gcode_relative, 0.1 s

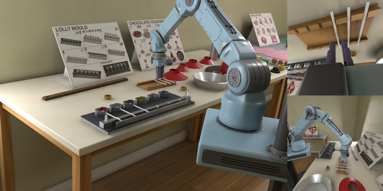R 452 -435 830, -8 5 -100, -55 -84 0, 15. Base. Camera 145 1149 1303, 22 -91 -34, -96 -26 7

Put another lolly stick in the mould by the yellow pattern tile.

G91 G1 X-0.1 Y-0.2 Z-3.6 A0.1 B-0.2 C-0.2 S15.0
